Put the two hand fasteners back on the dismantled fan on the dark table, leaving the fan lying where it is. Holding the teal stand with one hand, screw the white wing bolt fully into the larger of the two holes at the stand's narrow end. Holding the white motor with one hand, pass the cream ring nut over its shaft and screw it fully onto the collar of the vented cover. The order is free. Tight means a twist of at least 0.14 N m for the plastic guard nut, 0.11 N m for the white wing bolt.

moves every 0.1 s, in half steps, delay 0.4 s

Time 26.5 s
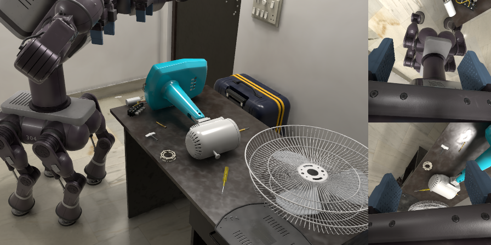C532 R435620578500600500523500597094e402612508 L463628673500600500478500402094e502613744

hold
R502508499e525526499 L502508499e512532481
R506526498501500502500e542552497 L504526499501500502500e532584454
R509546497501500504500e541562496 L508546497501500504500e542614440
R506552498e528556494 L506552498e537592455
R496542501e519546495 L498542501e526556473
R490532502e516536496 L492530503e521532482
R496522500499500498500e509522497 L496520501499500498500e520520480
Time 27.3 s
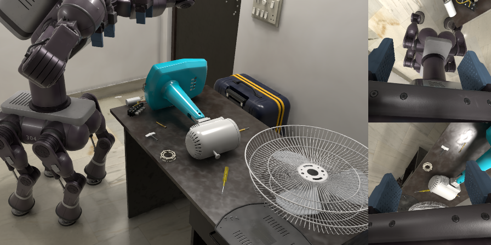C532 R437625578499600501523500597094e408621507 L464634673498600500478500402094e507627736

R498508501499500498500 L498508501499500498500
R496496501 L496496501
hold
hold
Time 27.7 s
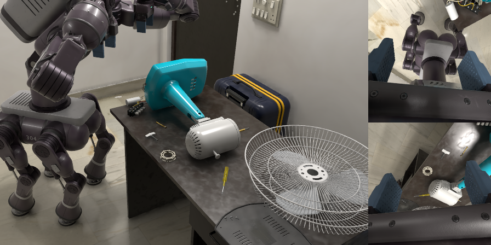C532 R436632578499600500523500597094e411628507 L464641673499600500478500402094e511635732

hold
Re489492500
Re468476499
Re448464498
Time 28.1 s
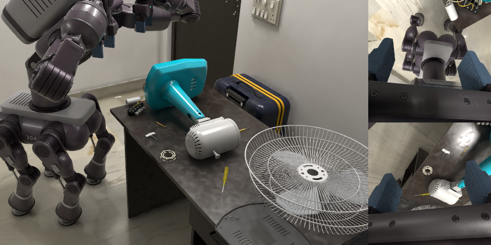C532 R436632578500600500523500597094e411628506 L463640673500600500478500402094e513635731

R500500500e449464500 L500502500
Re462468506
Re472478504
hold
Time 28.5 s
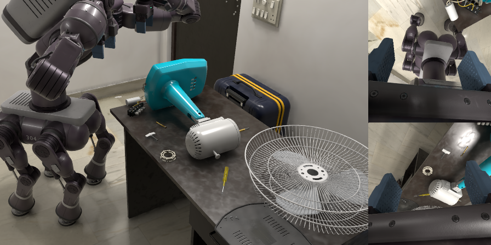C532 R436632578500600500523500597094e405624506 L463641673500600500478500402094e513636731

Re486490503
hold
hold
hold
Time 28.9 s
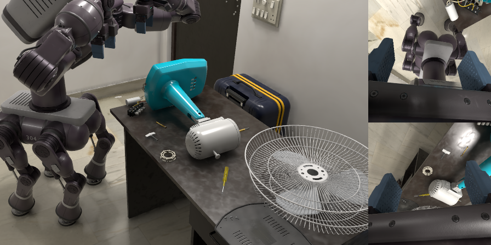C532 R436632578500600500523500597094e399620507 L463641673500600500478500402094e513636731

Re492494503
hold
hold
hold
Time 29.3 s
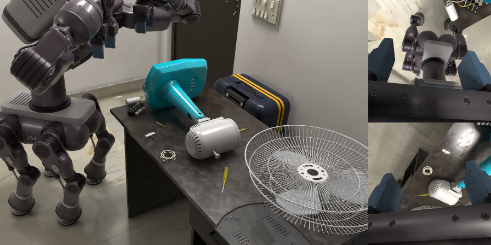C532 R435632578500600500523500597094e398618507 L463641673500600500478500402094e513636731

hold
hold
hold
hold
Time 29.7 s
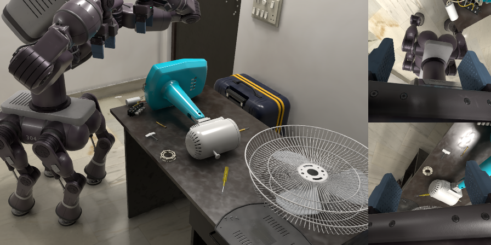C532 R435632578500600500523500597094e397617507 L463641673500600500478500402094e513636731

hold
R501500502e492494503
Re492494503
hold
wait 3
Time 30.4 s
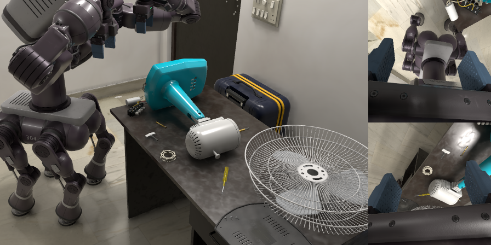C532 R435632578500600500523500597094e396617508 L463641673500600500478500402094e513636731

hold
hold
hold
hold
hold
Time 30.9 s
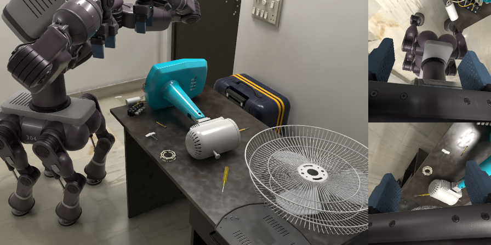C532 R436632578500600500523500597094e396617508 L463641673500600500478500402094e513636731

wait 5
R522518507499504498468
R547540512499508496500e520486508
R564570517496516495500e537488508
R580600520495524493500e552492509
R598636528493532488500
R615676534493542486500
R626710535493548486500
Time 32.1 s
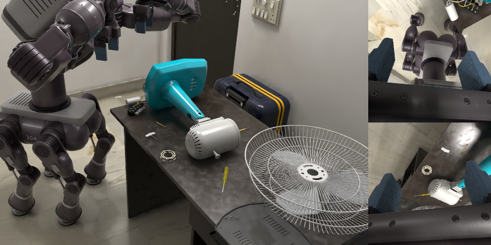C532 R439635579501600499525500597094e396615508 L463641673500600500478500402094e513636730

R625728537494552483500
R612736538493554481500
R595734533495552481500e644532543
R572716527496546482500e632546547
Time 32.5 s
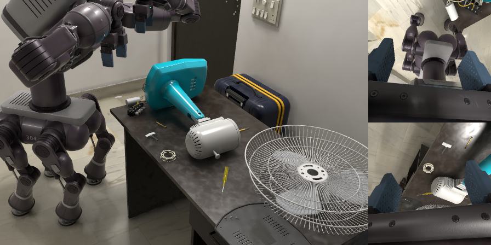C532 R448646581504600495536503593093e403612510 L463641673500600500478500402094e513636731

R547668517495534487500e602548539
R526616507496524489500e569542532
R514598503497518492500e552542526
R511584500497514497500e539540518 L504504499500500500500
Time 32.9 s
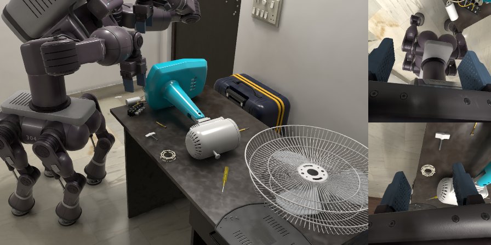C532 R464677585510599488560504580062e420613516 L463641673500600500478500402094e513636730

R506560500499508496500e527526516
R500530500e514510510
Re503506501
R502502499
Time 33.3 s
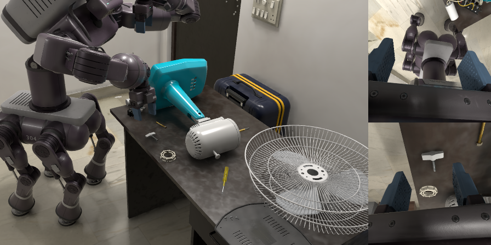C532 R471706588514597483574501567062e438623523 L463641673500600500478500402094e513636731

hold
hold
hold
R512502485488502491500 L501500502
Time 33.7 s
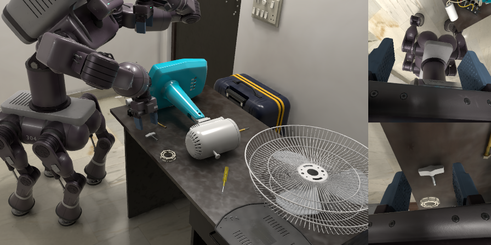C532 R473715588515597482577500564062e441627525 L463641673500600500478500402094e513636730

R524506472476500481500
R527516469472500476500
R524524472472500476500
R516532479481500483500
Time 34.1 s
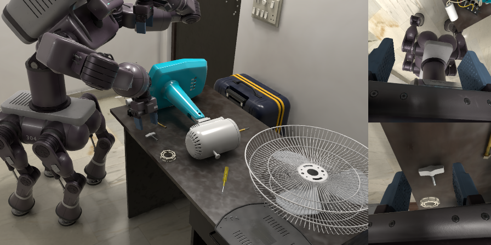C532 R472714587516597481577500564062e441627525 L463641673500600500478500402094e513636731

R510534488491500493500
R504522494
R501508497
hold
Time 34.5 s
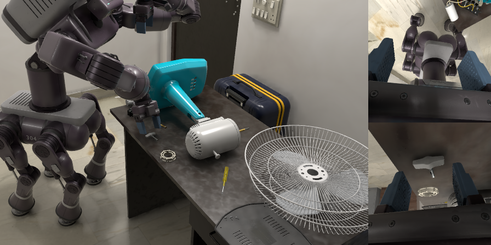C532 R477717582529589465577500564062e445628528 L463641673500600500478500402094e513636731

R500502500500500500460
R500502500500500500460
R500502500500500500460
hold
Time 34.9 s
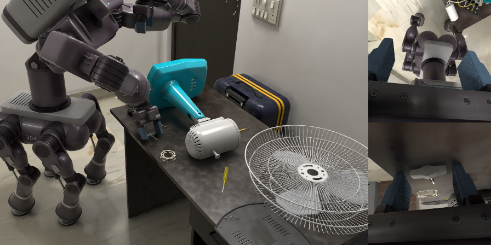C532 R478722580532587462577500564062e448630530 L463641673500600500478500402094e513636731

R499502498500500500460
R499502498501500502490
R499502498501500502490
R500502500500500500490
hold
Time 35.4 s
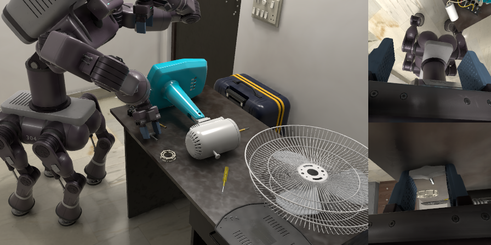C532 R478722580532587462577500564043e448631530 L463641673500600500478500402094e513636731

hold
hold
hold
hold
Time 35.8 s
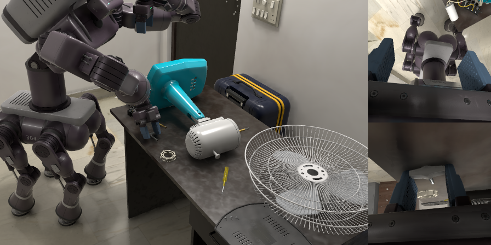C532 R478722580532587462577500564043e448630530 L463641673500600500478500402094e513636731

R501472497e486492490
R503440497
R505410492
R507398489
R512394481e446454469
R518396472e441466468
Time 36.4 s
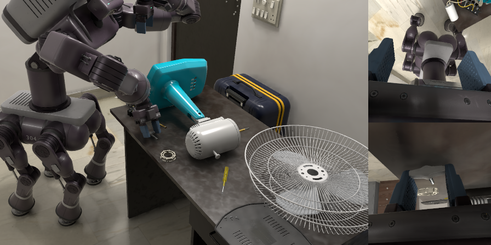C532 R479718580532587462577500564043e447630529 L463641673500600500478500402094e513636731

R521402465
R523410459
R522424460
R521442465
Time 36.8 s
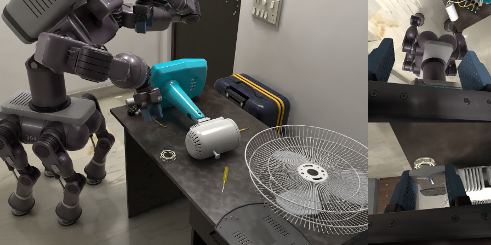C532 R480697577532587462577500564043e437620523 L463641673500600499478500402094e513636731

R515468477
hold
hold
hold
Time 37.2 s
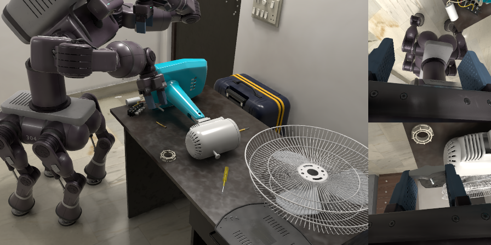C532 R485678568531587462577500564043e424614517 L463641673500600499478500402094e513636731

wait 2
R500500500
hold
R500498496500502500500
R502498493503504501500
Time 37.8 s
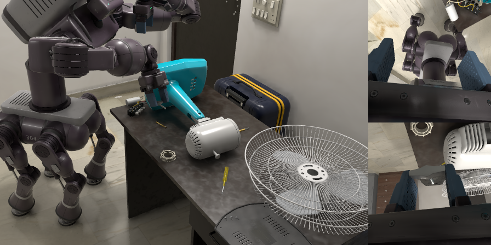C532 R486677567531587462577500564043e423614516 L463641673500600500478500402094e513636731

R502498489505508502500
R501496487505510502500
R503496484507512502500e487492499
R502496482510514503500e487488500
R503494480512516504500e484490497
R502494476512518504500e482492496
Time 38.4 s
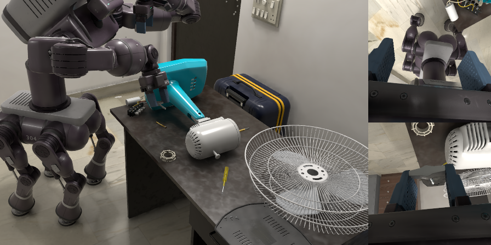C532 R486676565529588462580500560043e421614516 L463641673500600500478500402094e513636731

R503496473514522503500e482492496
R503496473516524503500e482490498
R505494473518528502500e478494493
R504494471520530503500e479494495
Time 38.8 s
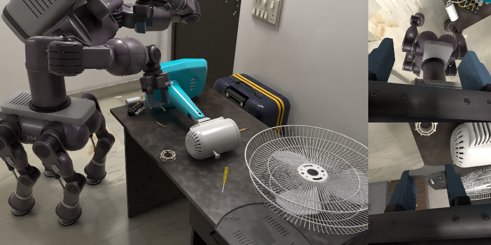C532 R487675561523591466586497552043e418612515 L463641673500600500478500402094e513636731

R504498471524532502500e474496493
R507498472525534499500e474496493
R507500474526536497500e473502491
R508500476528538496500e473504491
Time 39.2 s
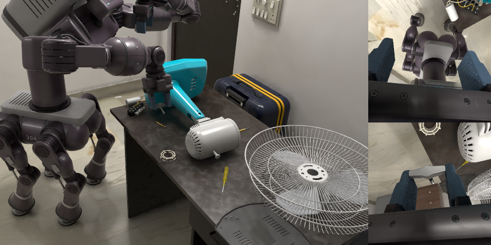C532 R487674556517595473593494537043e415611514 L463641673500600499478500402094e513636731

R509502478531540493500e474506493
R514504480531540491500e472510489
R515506484530540489500e475514490
R515508488529538487500e475516490
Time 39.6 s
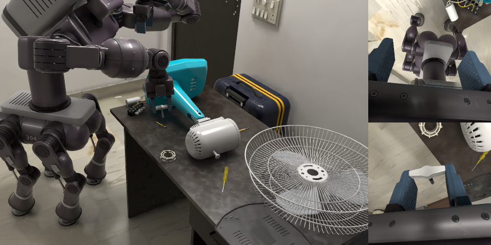C532 R488674550512599489599489509043e409611512 L463641673500600499478500402094e513636731

R519508493528536483500e478518491
R520510497524534485500e479518490
R520508501522530484500e485514495
R518508504518524485500e489502498
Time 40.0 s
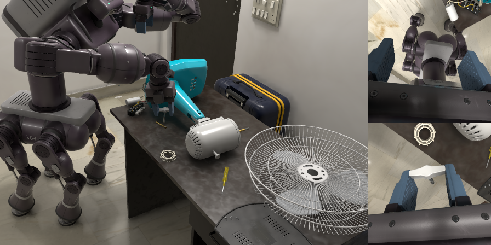C532 R491675546517598505597484481043e405612511 L463641673500600499478500402094e513636731

R518506504516520486500e494492502
R511504500509514490500e492510496
R503500497505508496500e489540487
R502502499503504497500e491560482
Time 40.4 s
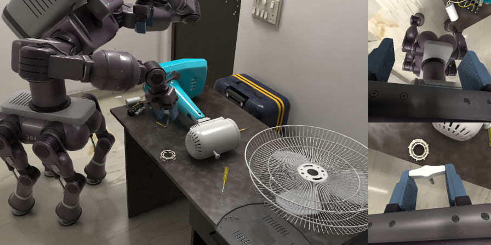C532 R495677545533593518586479453043e400615509 L463641673500600500478500402094e513636731

R506502504503502497500
R510504509505506496500e499566485 L500500500
R517504511508512493500e501578485
R524510514513518484500e503580490
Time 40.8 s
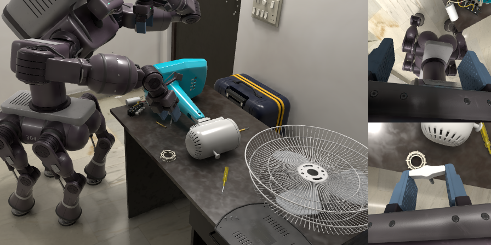C532 R497678545540590520580477444043e398621507 L463641673500600500478500402094e513636731

R534510522516520479500
R533508526516518479500
R531504527513514483500e513528500
R523504523510510486500e513516501
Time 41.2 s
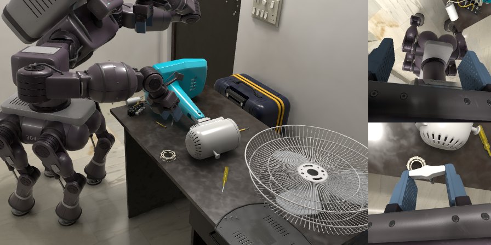C532 R500679547545586522575476438043e399636504 L463641673500600500478500402094e513636731

R521502522507508489500e513512501
R517502517505506492500e513512501
R514502514504504494500e511510500
R510502511505502496500e509508501
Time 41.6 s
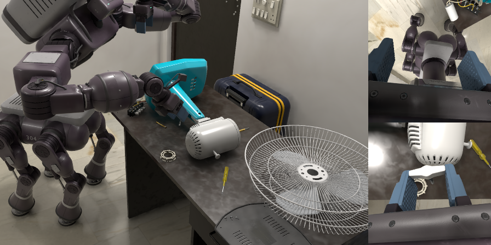C532 R506681552558578524564474428043e400643504 L463641673500600500478500402094e513636730

R508498510503502497500e507506502
R505498507e504502500
R502502506501500497500
hold
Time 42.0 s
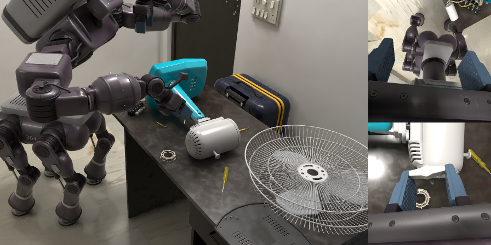C532 R509681556564573524559473424043e403645504 L463641673500600500478500402094e513636730

R500500500500500500500
hold
hold
R514494527511500500500
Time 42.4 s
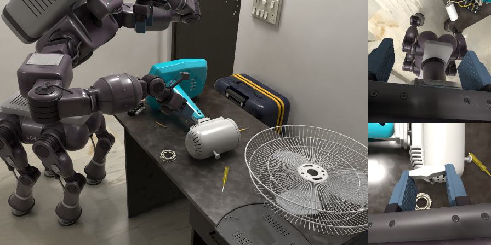C532 R511681557566571525558473423043e404646504 L463641673500600500478500402094e513636731

R526486552523502500500
R529490566532504499500
R525494563536504500500
R522498565536502500500
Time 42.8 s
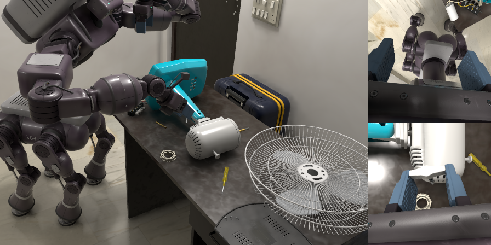C532 R511681557566571525558473423043e404646504 L463641673500600500478500402094e513636731

R523504562536502500500
R527510561534504500500
R530516557530504500500
R531520548521502499500
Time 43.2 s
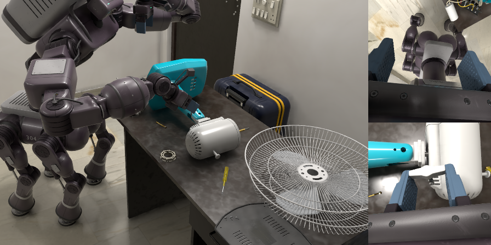C532 R516679569567565537556489418043e412659507 L463641673500600500478500402094e513636731

R527524533
R516516515
R507506506500500500500 L500500500
hold
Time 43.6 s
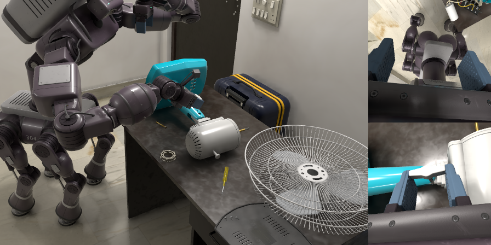C532 R521681582567554550555509417043e419673512 L463641673500600500478500402094e513636731

hold
hold
hold
R499498498
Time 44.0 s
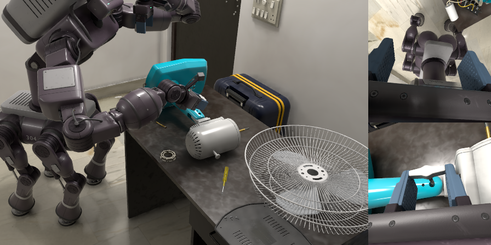C532 R525685587568552552554512417043e423678516 L463641673500600500478500402094e513636731

hold
R499500498
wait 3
R500508504502502499500
R499518509
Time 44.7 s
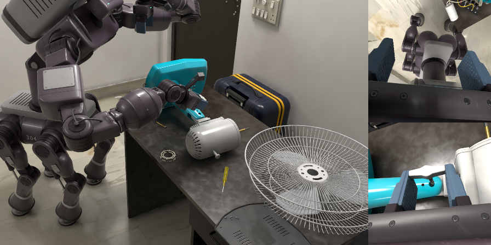C532 R525685586568552552554512417043e423678516 L463641673500600500478500402094e513636731

R497522510
R498520507
R499516503
R500514500501502502500
R500512500
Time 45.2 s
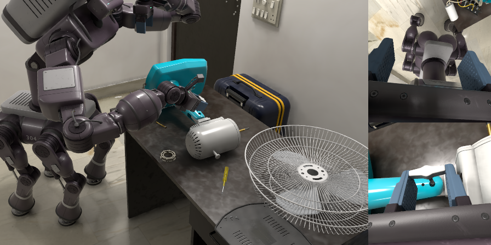C532 R525687587568551552554513417043e422680516 L463641673500600500478500402094e513636731

R499510503500500500500
hold
R500502500
hold
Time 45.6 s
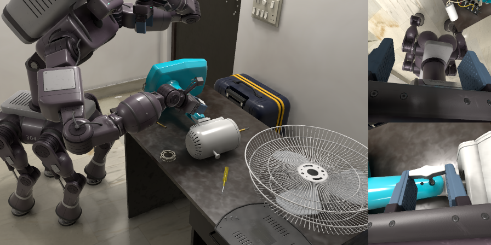C532 R525690588568552551553514416043e422682517 L463641673500600500478500402094e513636731

hold
hold
hold
R501500502
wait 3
R500504500
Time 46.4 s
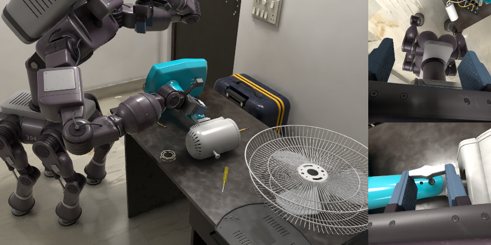C532 R525691588568552552553513416043e422682517 L463641673500600500478500402094e513636731

R498508501
R499512503e499498498
R499514503e499498498
hold
hold
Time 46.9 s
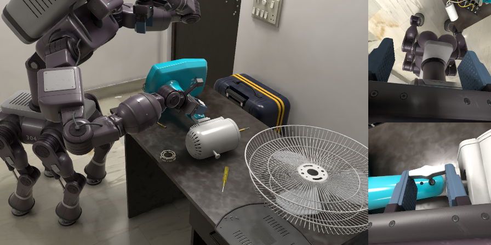C532 R525691588569551552553513416043e421683518 L463641673500600500478500402094e513636731

R501504502
R500498500
R503496501
hold
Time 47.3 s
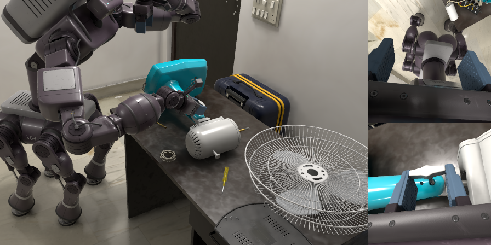C532 R525691588569550552553513416043e421682517 L463641673500600500478500402094e513636731

R501500502
R501506502
R499508503
R498508501
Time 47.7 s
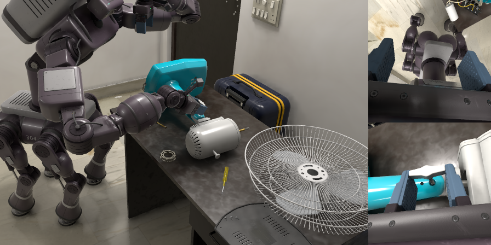C532 R525691589568552552553513416043e422682517 L463641673500600500478500402094e513636731

hold
R500502500
hold
hold
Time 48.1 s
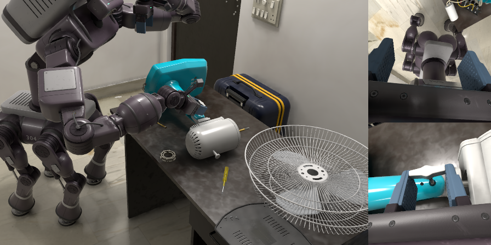C532 R525692589568552552553513416043e422682517 L463641673500600500478500402094e513636731

R500504500 L524510483e497494514
R500506500500500500515 L544520464e494486525
L555526448500494500500e495480515
L554526439502488499500e498470501
L548526440504478500500e500464487
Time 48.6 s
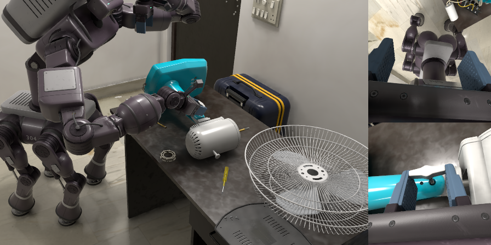C532 R525693589568551552553513416043e422683518 L465641672500600500478500402094e513635732

L541526444504468500500e499458485
L533524450504462500500e499458479
R500492500498500501496 L528520454506462500500e500462477
R504476499495498508500 L527522456507462502500e503482469
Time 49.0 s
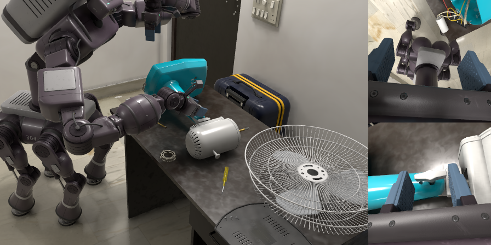C532 R525693589568552552553513416058e422683518 L476647661500600502487502401094e512630732

R508456499487494517500 L525522459505462502500e505498466
R511462502474490535500 L523524459504462500500e506506464
R513480506464486552500 L523524458506462500500
R514494508458484560500 L522530456506464500500
